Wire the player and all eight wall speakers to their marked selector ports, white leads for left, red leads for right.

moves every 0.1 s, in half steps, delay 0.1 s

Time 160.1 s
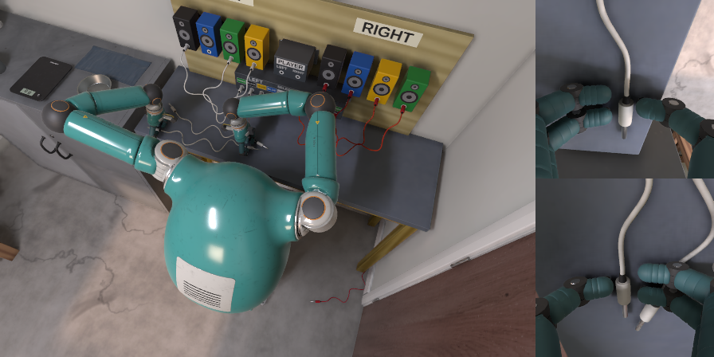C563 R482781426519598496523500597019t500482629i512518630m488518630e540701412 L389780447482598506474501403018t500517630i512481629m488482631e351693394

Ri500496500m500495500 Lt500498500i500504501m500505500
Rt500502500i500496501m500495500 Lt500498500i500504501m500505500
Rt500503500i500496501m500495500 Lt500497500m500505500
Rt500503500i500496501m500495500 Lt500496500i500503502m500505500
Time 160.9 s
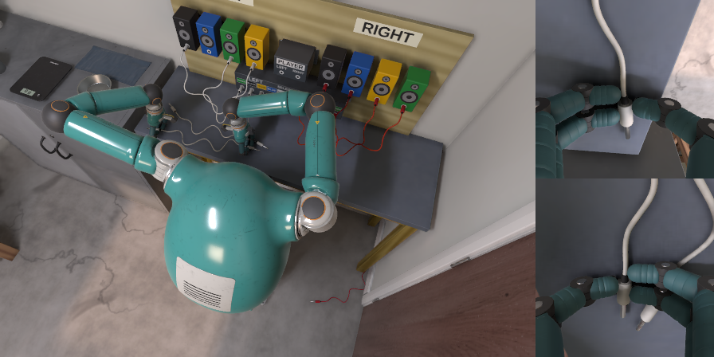C563 R482781425519598496523500597008t500485630i512510630m488511631e540701412 L389780446482598505474501403009t500515630i512489630m488488630e351693394

Ri500495501 Li500504501
Li500504501
Ri500496501 Li500504501
Rt500502500i500501500 Li500504501
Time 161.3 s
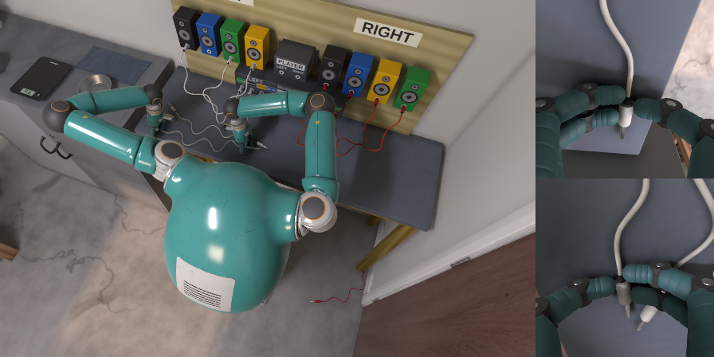C563 R482781425519598496523500597009t500483630i512506630m488512630e540701412 L389780446482598506474501403008t500516629i512493630m488488630e351693394

Rt500507497i500497498m500496498 Lt500499500i500499501
Rt500512494i500493496m500491496 L499504498t500493497i500502498m500504498
Rt500515491i500489494m500489494 Lt500488494i500506496m500508496
Rm500489494 Lt500485491i500510494m500511494
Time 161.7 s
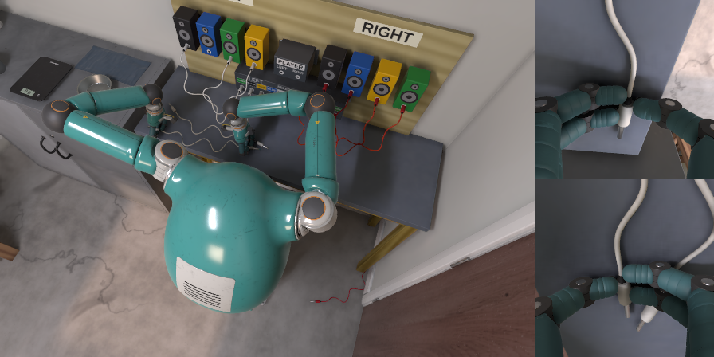C563 R482781425519598496523500597005t500486629i512506630m488511630e540701412 L389780446482598505474501403006t500515629i512493629m488488630e351693394

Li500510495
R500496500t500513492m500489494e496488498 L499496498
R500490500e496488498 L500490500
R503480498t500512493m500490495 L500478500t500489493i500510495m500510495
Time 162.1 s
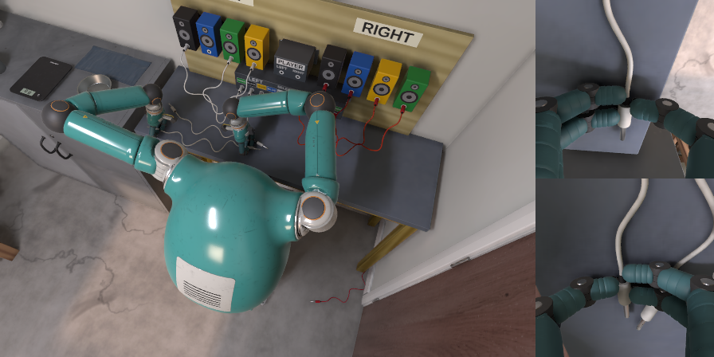C563 R482781425519598496522500597005t500487629i512506630m488511630e540700411 L389779446482598505474500403004t500513628i512493629m488489630e351692394

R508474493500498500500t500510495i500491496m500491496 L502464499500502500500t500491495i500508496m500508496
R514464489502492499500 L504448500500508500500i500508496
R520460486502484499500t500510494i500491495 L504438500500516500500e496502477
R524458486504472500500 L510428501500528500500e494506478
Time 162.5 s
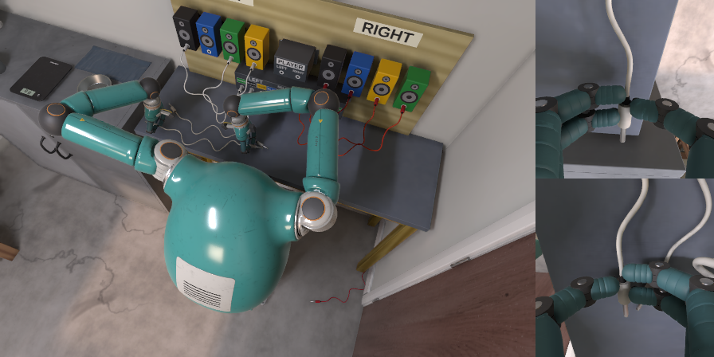C563 R484774424519598497518499598005t500487630i512506631m488511631e542696410 L390770446483598506470500405004t500513628i512493630m488489630e351691391

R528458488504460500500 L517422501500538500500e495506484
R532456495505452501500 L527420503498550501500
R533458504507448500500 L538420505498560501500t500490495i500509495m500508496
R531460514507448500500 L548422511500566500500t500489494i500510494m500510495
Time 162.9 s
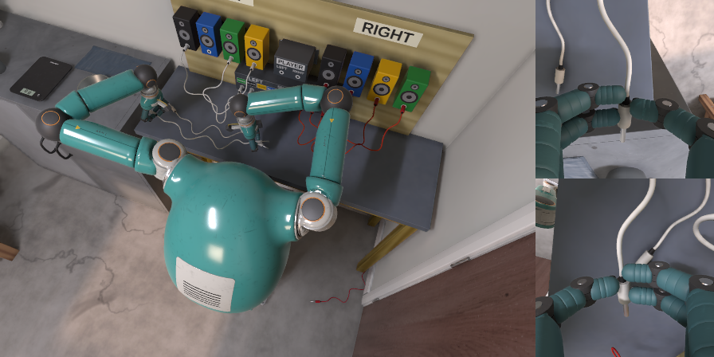C563 R490765422518598507487495599005t500487630i512506631m488511631e550689407 L395753447485598512440501420004t500513628i512493630m488489630e350692387

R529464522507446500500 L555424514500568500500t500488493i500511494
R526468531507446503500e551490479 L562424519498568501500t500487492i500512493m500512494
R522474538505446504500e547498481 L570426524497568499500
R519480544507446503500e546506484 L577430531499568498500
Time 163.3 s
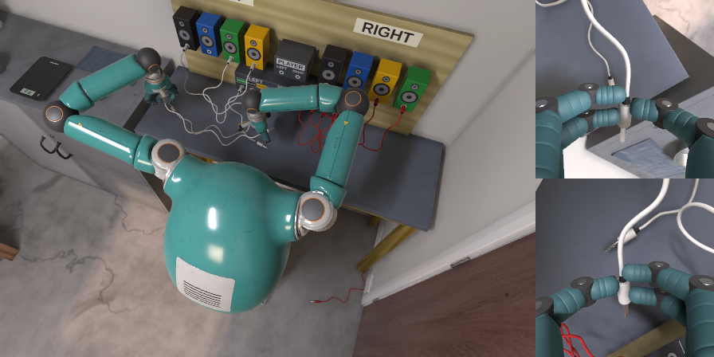C563 R496757428511598518449489585005t500487630i512506631m488511631e561686403 L407736450492598518408500460004t500512629i512493630m488489631e351693395

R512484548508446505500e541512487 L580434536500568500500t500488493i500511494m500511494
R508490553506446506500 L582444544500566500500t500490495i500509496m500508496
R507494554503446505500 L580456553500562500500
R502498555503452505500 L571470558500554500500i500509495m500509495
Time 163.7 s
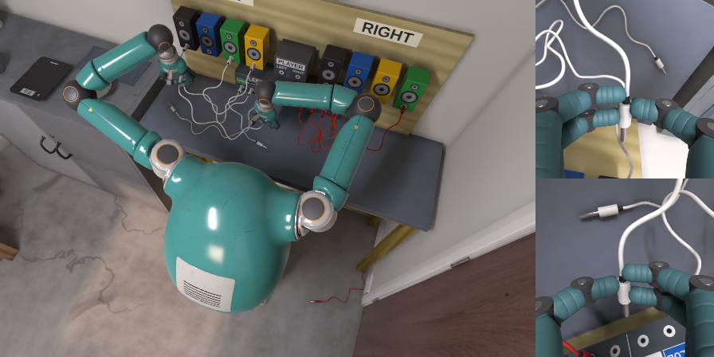C563 R498754439497597524420484557005t500487630i512506631m488511631e570689400 L425722458502598519400501510004t500512629i512493631m488489631e360692414

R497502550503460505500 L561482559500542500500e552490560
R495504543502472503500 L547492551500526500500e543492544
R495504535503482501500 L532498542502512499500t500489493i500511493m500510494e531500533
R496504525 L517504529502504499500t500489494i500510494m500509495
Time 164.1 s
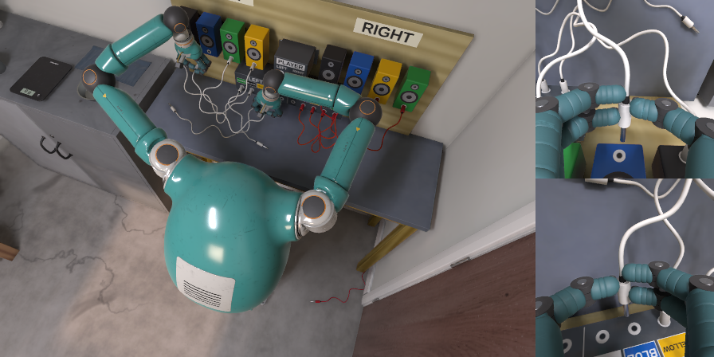C563 R498754449488596523408480534005t500487630i512506631m488511631e572694401 L438718470507598517407500536004t500512629i512493631m488489631e371690428

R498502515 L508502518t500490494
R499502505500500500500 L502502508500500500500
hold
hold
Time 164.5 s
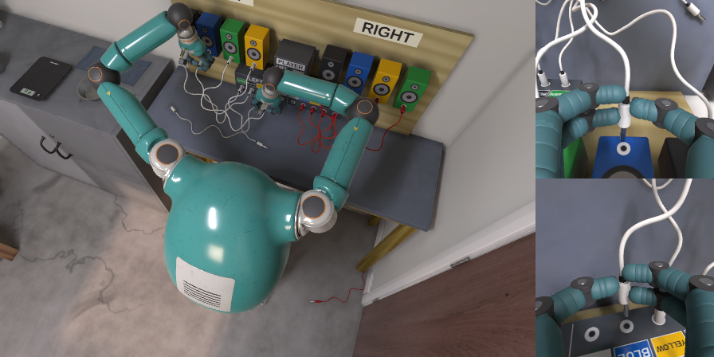C563 R497755452488596524407480532005t500487630i512506631m488511631e570696402 L440719473508598517407501537004t500512629i512493631m488489631e374691431

hold
R501500506500502500500 L504500507498498501500
R503502512501504502500 L506502515495496503500
R504502519500504500500 L508502518492494502500
R506500522502504499500 L508502521494494501500
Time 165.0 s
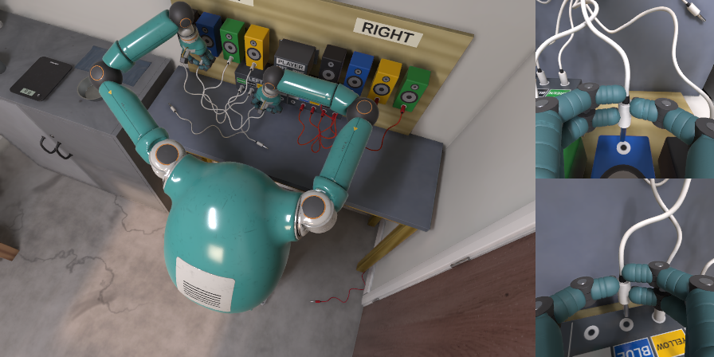C563 R498755453487596524408480533005t500487630i512506631m488511631e570696402 L440719475506599516407500536004t500512629i512493631m488489631e376691433

R505500520 L507500519497498502500
R505500516 L506500518
R504500511 L505500513
R502500508 L502500508
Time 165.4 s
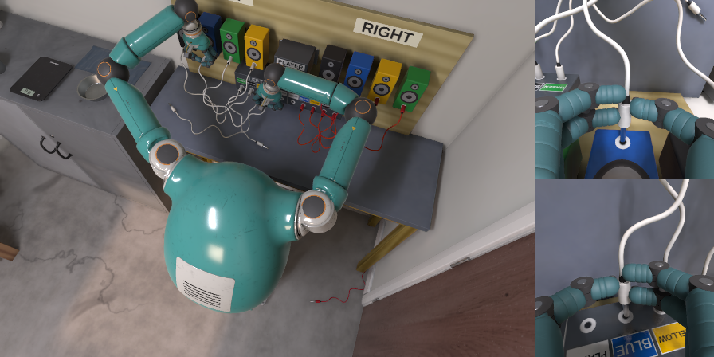C563 R499755458488596525408480534005t500487630i512506631m488510631e569697403 L442719479505599512406500534004t500512629i512493631m488489631e380691436

Rt500511493m500491495 L500500504
hold
R500500500t500512493i500489494m500490495
Rt500514492i500488493m500489494
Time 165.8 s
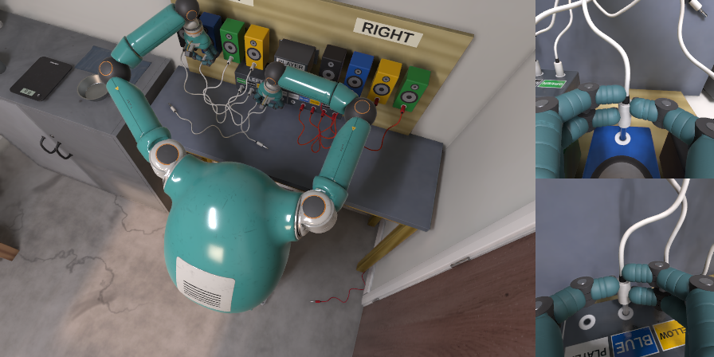C563 R499755459488596525408480535005t500487630i512506631m488510631e569697403 L442719480505599513406500534004t500512629i512493631m488489631e381691436

Rt500515490i500487492m500488493 L500500500
R501500506t500512493i500490494m500490495 L503500505
R505500513t500513492i500489493 L504500511
R507502519t500514491m500488494 L507500519
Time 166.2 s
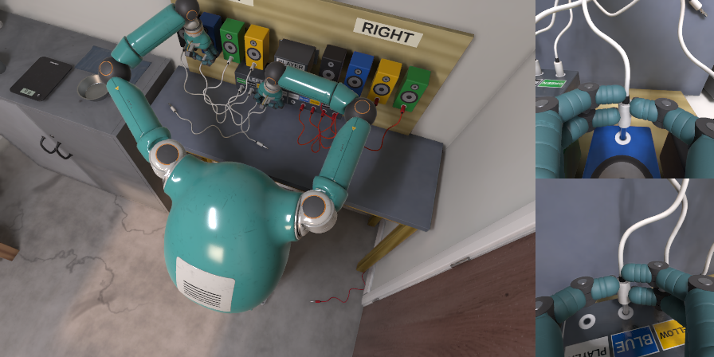C563 R500755459488596525408480534004t500487630i512505632m488510631e569697403 L443719480505599513406500534004t500512629i512493631m488489631e382691437

R509500527t500516490i500487492m500487493 L509500527
R512500532 L511502531t500489493i500511494m500510494
R513502534 L510502529t500487492i500512493m500511494
R513502534i500487492 L508502525t500486491i500513492m500512493
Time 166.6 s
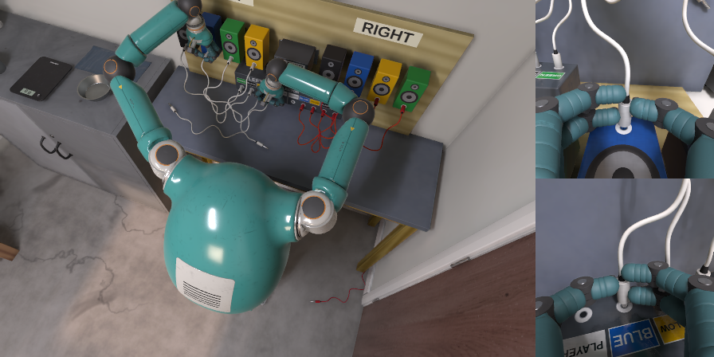C563 R500755462488596524408480534004t500486631i512505631m488510631e568698404 L444719484505599512406500534004t500512629i512493631m488489631e385692439

R509504523500500500500 L507502519
R506504518 L504502514
R505504513e501492497 L504502511
R503504510 L501502506
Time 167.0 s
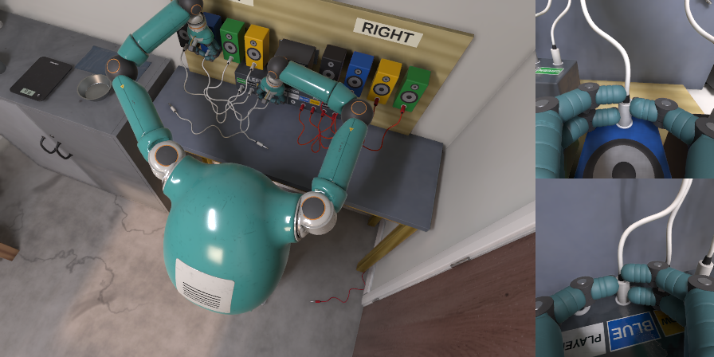C563 R501755464488596524408480534004t500486631i512505631m488510631e567699404 L445719486505599512406500534004t500512629i512493631m488489631e386692440

R503504505 L501502502
R503504505 L501502502
hold
hold
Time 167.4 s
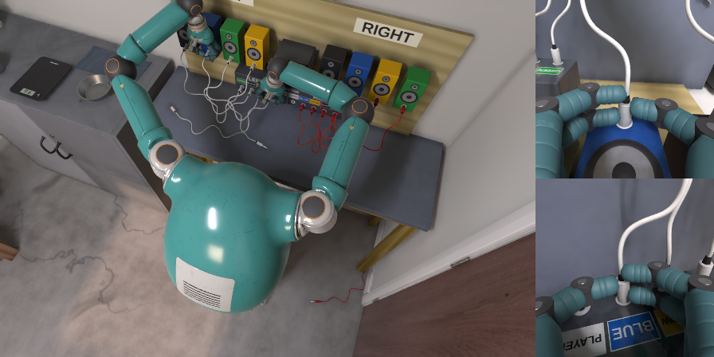C563 R501755464488596525408480535004t500486631i512505631m488510631e568697404 L445719485505599513406500534004t500512629i512493631m488489631e385692440

R504504511
R506504515
R508504518
R509504523 Lt500489493i500510494m500510494
Lm500510495
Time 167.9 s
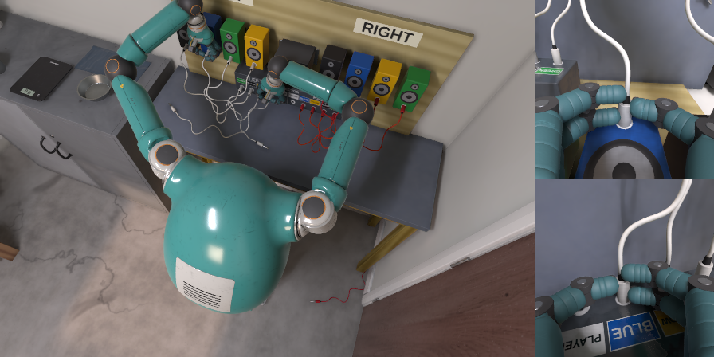C563 R501755464488596524408480534004t500486631i512505631m488510631e567697404 L445719485505599513406500534004t500512629i512493631m488489631e386692439

Lt500488493i500511494m500511494
R507504516 Lt500486491i500512493m500512493
R505504513 Li500513493
R505504509 Lt500487492i500512493m500511494
R503504505 Lt500490494i500510495m500509495
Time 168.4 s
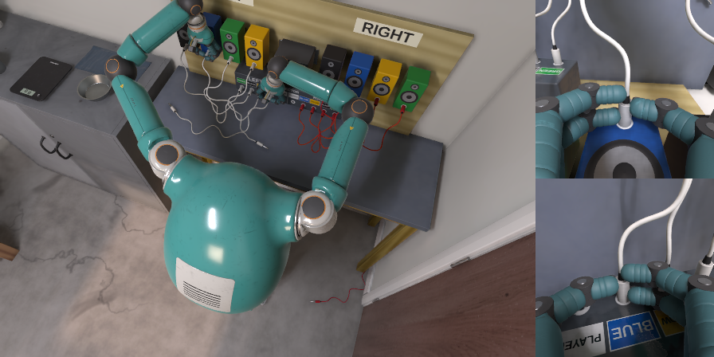C563 R501755464488596525408480534004t500486631i512505631m488510631e567698404 L445719485505599513406500534004t500513630i512493631m488489631e386692440

Lt500489493i500510494
Lt500487492i500511493m500511494
Lt500486491i500513492m500512493
R503504505
Ri500488492
R502504503t500511493i500494495m500493495 Lt500491494i500506495m500507495
Rt500500497i500506498m500503498 L501502502t500501498i500495498m500497498
Rt500492500i500515500m500510500 Lt500509501i500491498m500490499
Rt500490501i500515500m500512500 Lt500511502i500489499m500489500
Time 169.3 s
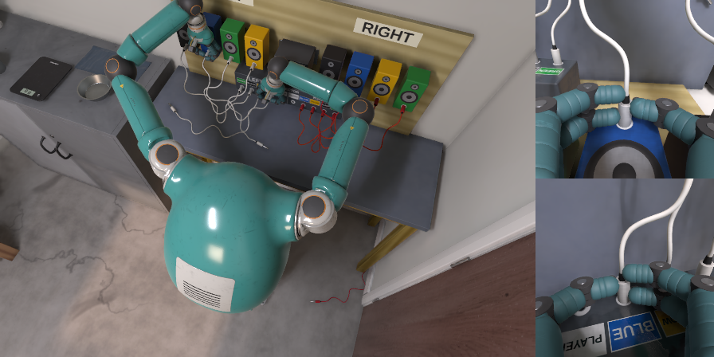C563 R501755464488596525408480535006t500486629i512508630m488511630e568698404 L445719485505599513406500534006t500513629i512491630m488488630e385692439

R500498500t500490502i500513501 L500496500t500511503i500488501
R500492496t500496500i500506500m500505500 L498490497t500504500i500492501
R503482489i500502500m500501500 L493484492i500496501m500499500
R503478482t500501499 L488478491
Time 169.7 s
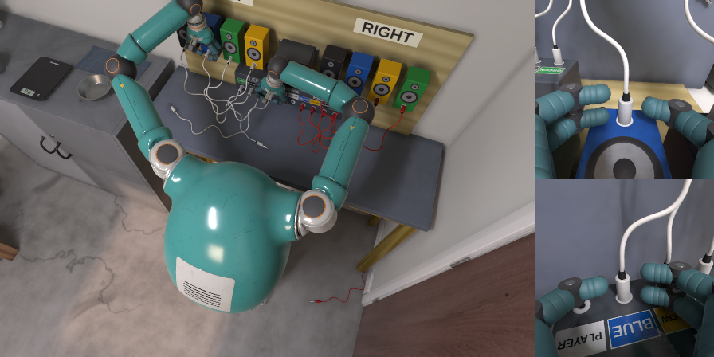C563 R502754464488596525408480534028t500477630i512521631m488521631e568697404 L444718485505599513406500534027t500524631i512480630m488479631e385691439

R503478470500504500500 L477474485t500499499
R502480457500508500500 L462476479
R501484446499518498500 L440486473500496500500
R498490438498532497500e505470488 L423496469500490500500
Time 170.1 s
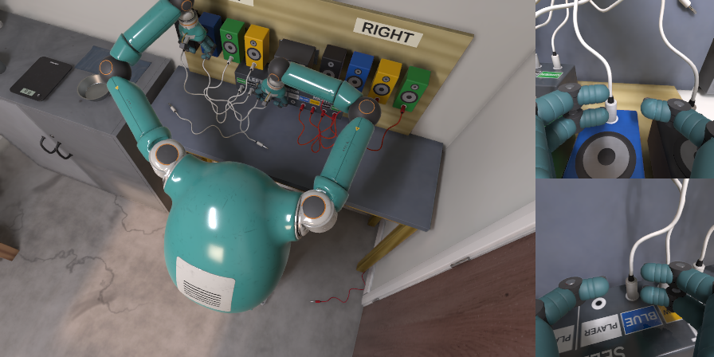C563 R502749456490596526410480539027t500478630i512521631m488521631e571694401 L438713481505599513406500533026t500522629i512479631m488479631e382690437

R495500438495546496500e489466493 L412514466500480500500
R492506440494556494500e480468498 L406532467502472499500
R488514440494562494500e468474505 L408552471502462499500
R485516444495564496500e463478508 L415562474503454501500
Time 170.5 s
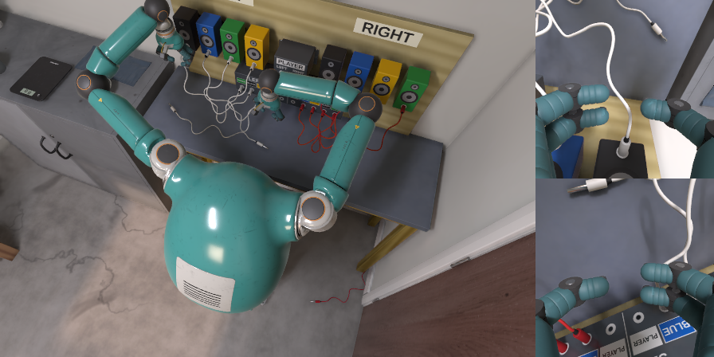C563 R501749443503597524429485569027t500478630i512521631m488521631e570687399 L418717475503599515401501517026t500522629i512479631m488479631e367692424

R484526446491564496500e459488513 L425578479503450501500
R483530452492566498500 L437588484503450501500
R480536458492566498500 L451598487503450501500
R479540464492564498500 L464604491503450501500
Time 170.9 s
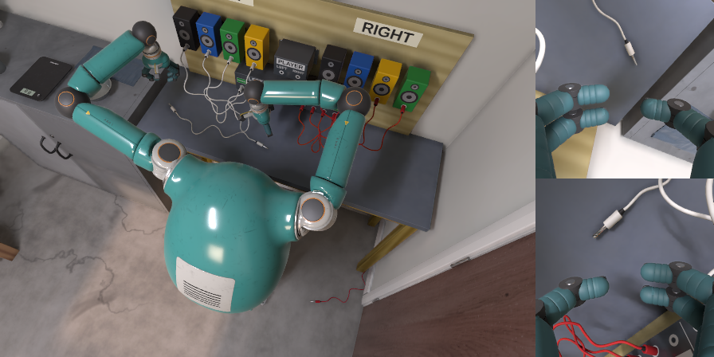C563 R498755431516598515470490595027t500478630i512521631m488521631e561684402 L403735471497599517402501479026t500522629i512479631m488479631e356693408

R477546474491564501500 L482606492503456501500
R476548487491566501500 L497602495503464501500
R478548502491564501500e464522517 L512592497503472501500
R480544514494558501500e470524516 L521580499503482501500
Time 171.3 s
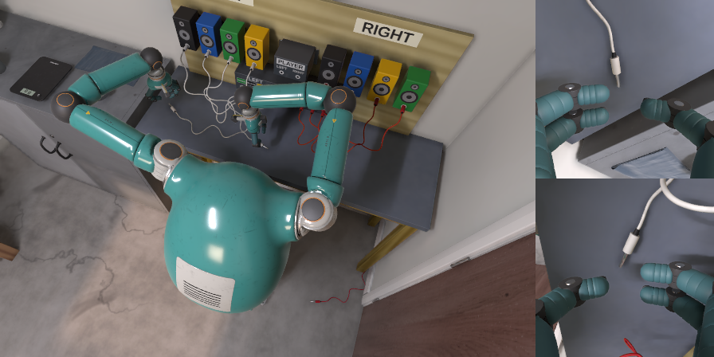C563 R493765426520598500519497598027t500478630i512521631m488521631e552689406 L399758469491598516414501449026t500522629i512479631m488479631e354693404

R485536525497548502500 L521560499
R490528527497538502500 L521540499500498500500
R494516522498524504500 L514524501
R497510514499512503500 L510514501
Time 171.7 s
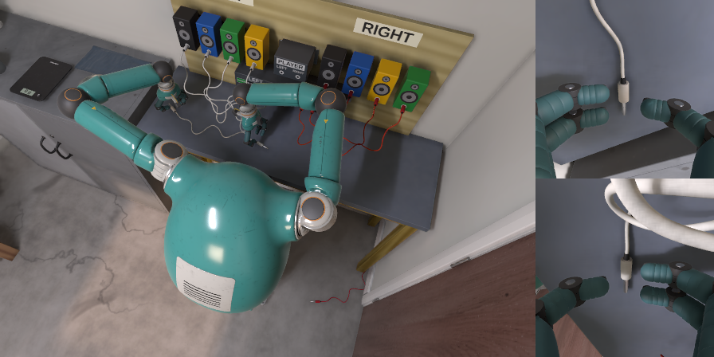C563 R490772431517598490550500586027t500478630i512521631m488521631e547694409 L404770469490598516417501444026t500522629i512479631m488479631e356696409

R500504507 L504506500
hold
hold
hold
R502510496 L496510505500496500500
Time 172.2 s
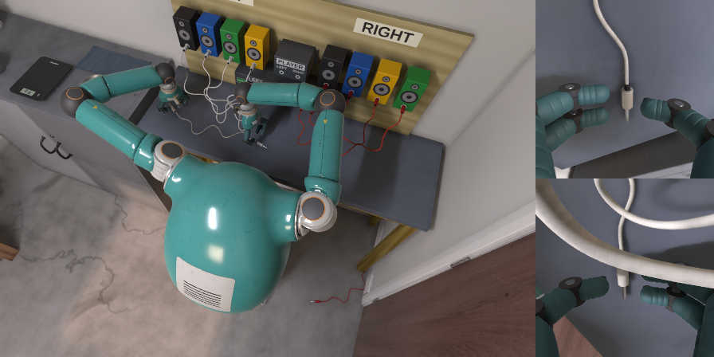C563 R490773432516598489553500585027t500478630i512521631m488521631e547696410 L405771469490598516417501444026t500522629i512479631m488479631e357696411

R506522494 L491522508500492500500
R506530494499500498500 L489532509499492498500
R504534495 L491532508501492497500
R502528496 L495528503
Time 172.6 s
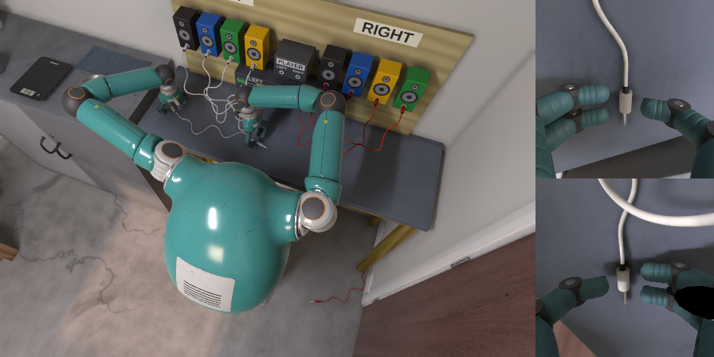C563 R491777431517598489553500585027t500478630i512521631m488521631e547698410 L403776471490598516419501441026t500522629i512479631m488479631e357697412

R502518499 L498520501
R500508500
hold
L499504498
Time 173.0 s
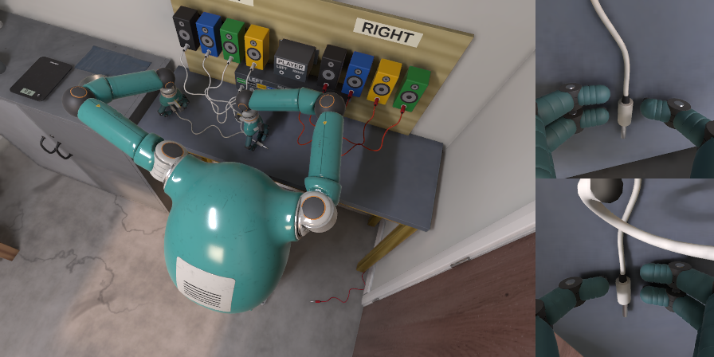C563 R491781431517598489553500585027t500478630i512521630m488521631e547700411 L403780471490598516421502439026t500522629i512480630m488479631e357698413

Li500499501
Ri500500501
hold
Rt500504500i500497501m500496500 Lt500496500i500503501m500504500
Rt500505500i500496501m500495500 Lt500495500i500504501m500505500
Ri500496501m500495500 Lm500505500
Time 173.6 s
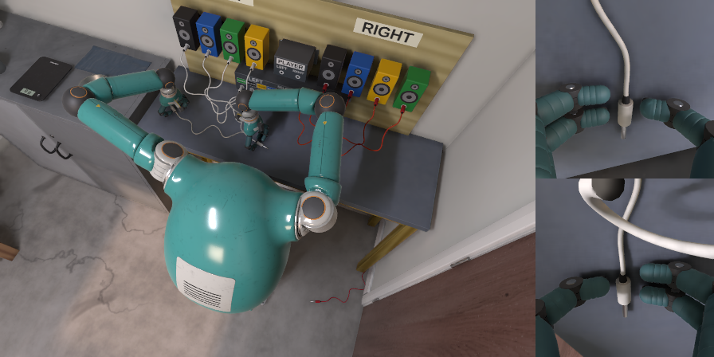C563 R491781431517598489553500585024t500479630i512520630m488520631e547700411 L403780471490598516421502439023t500521629i512480629m488480631e357698413

Rt500503500i500496501m500495500 Lt500497500i500504501m500505500
Rt500503500i500496501m500495500 Lt500497500i500504501m500505500
Ri500496501m500495500 Lm500505500
Rt500503500i500496501m500495500 Lt500497500i500504501m500505500
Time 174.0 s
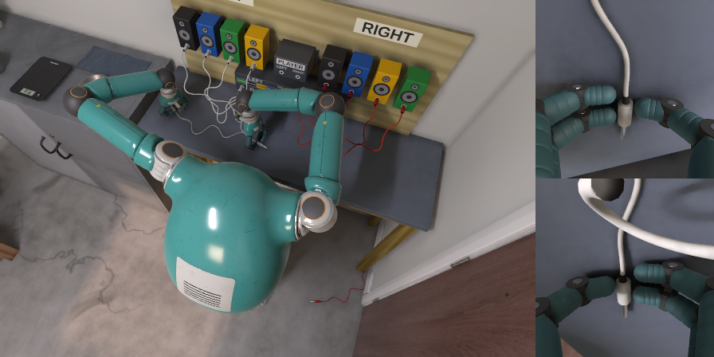C563 R491781431517598489553500585014t500483630i512515630m488514631e547700411 L403780471490598516421502439014t500516629i512485629m488486631e357698413

Rt500504500i500496501m500495500 Lt500497500i500504501m500505500
Rt500504500i500495501m500495500 Lt500496500m500505500
Rt500499500m500500499 Lt500501500i500504501m500499500
Ri500495500m500501499 Li500504501m500499499
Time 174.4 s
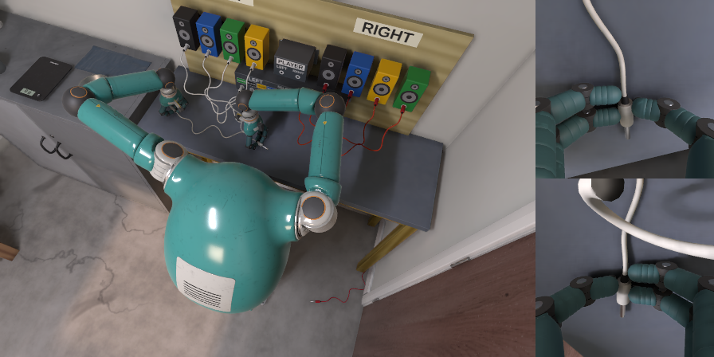C563 R491781431517598489553500585007t500486630i512510630m488510631e547700411 L403780471490598516421502439007t500514630i512489630m488490631e357698413

Rt500498499i500495500 Lm500499499
Ri500495500 Li500504501
Ri500495500 Li500504501
Ri500495500 Li500504501
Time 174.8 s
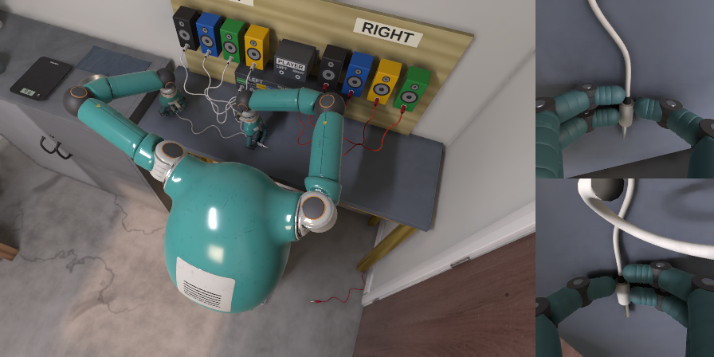C563 R491781431517598489553500585008t500483630i512506630m488511630e547700411 L403780471490598516421502439008t500516630i512492630m488488630e357698413

Rt500505498i500499499m500498499 Lt500498500i500499501
Rt500511495i500495497m500493497 Lt500493497i500503498m500504498
Rt500515492i500492494m500489495 Lt500488494i500507496m500509496
Rt500515492i500490494m500489494 Lt500485491i500510494m500512494
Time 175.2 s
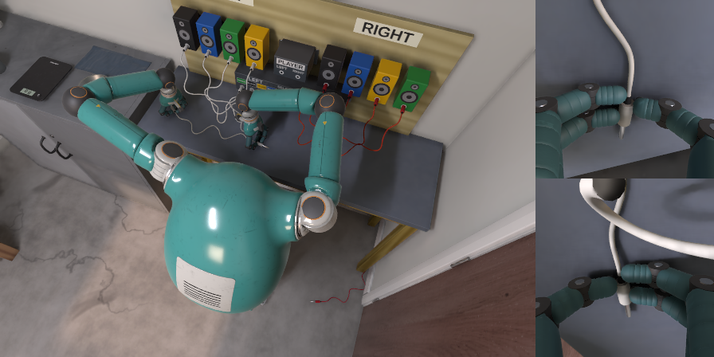C563 R491781431517598489553500585005t500486629i512505630m488511630e547700411 L403780471490598516421502439006t500515629i512493630m488489630e357698413

R500498500t500514492m500489494 L499498498
R500492500i500489493m500488493 L499492498
R501484495t500513492i500490494m500489494 L499484494497500502500t500488493i500510495m500510494
R503478489t500510494i500491495m500491495 L499478482495502503500t500490495i500508497m500508496
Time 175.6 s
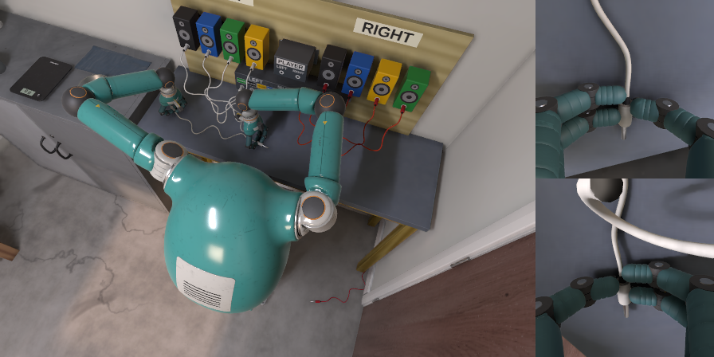C563 R491780430517598489553500585005t500487629i512506631m488511631e548700411 L402779471490598515421501439004t500513629i512493630m488489631e357698412

R507476480502494499500 L497474464489508504500i500508496
R509474472502488499500e514470489 L502470448484512505500
R510472466502478499500 L512464435481520504500i500509495m500509495
R513472467503468498500 L524458427479528503500e493496484
